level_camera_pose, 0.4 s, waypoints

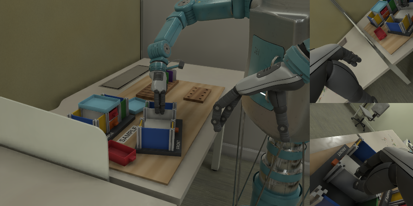R 26 436 930, 1 100 -8, -11 -8 -99, 0, tips 14 41 124, 24 55 125, 6 55 124. L 183 256 469, 0 100 0, 91 0 -40, 96, tips 15 12 123, 21 -106 124, 4 -106 125. Base. Camera 1278, 1 40 92, 100 -2 0
R507609483501600492489492401000t500500500i500500500m500500500 L546564367500600500591500460096t500500500i500500500m500500500 B500500500

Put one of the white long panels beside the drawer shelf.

R507609482501600492489492401005t500497500i500504500m500504500
